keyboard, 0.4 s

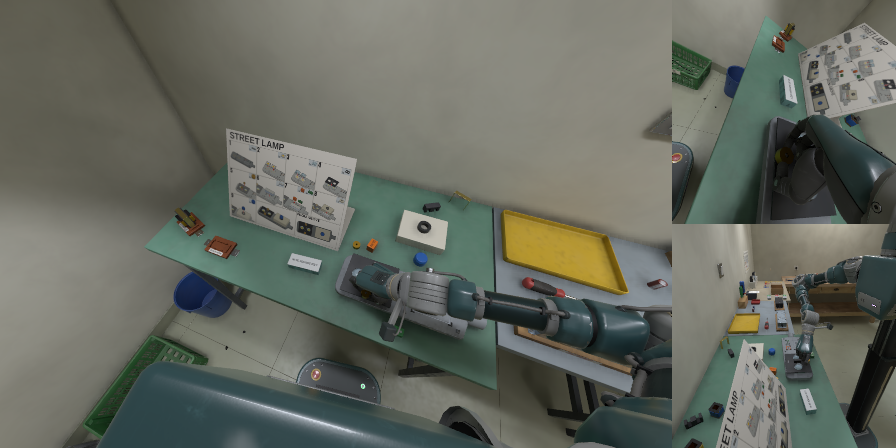R 81 617 195, -1 100 1, -76 -2 65, 10, tips 16 30 106, 18 64 109, 7 45 63, -10 42 56, -22 42 51. Base. Camera 1511, 0 82 57, 100 0 0

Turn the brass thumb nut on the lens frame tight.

> x10 thumb -3 -13 6 index -3 15 8 ring 0 1 0
